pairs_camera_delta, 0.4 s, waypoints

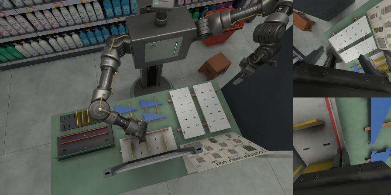R -36 274 1056, 1 36 93, -23 -91 35, 4. L 523 -128 829, 1 36 93, -52 80 -31, 110. Base. Camera 1109, -1 -36 -93

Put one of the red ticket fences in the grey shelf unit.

R: position x=+0 y=+1 z=+2 grip=+22 | L: position x=+0 y=+1 z=+0 rotation rx=+0.1 ry=+0.0 rz=+0.0 | base forward=+0 left=+0 turn_left=+0.0
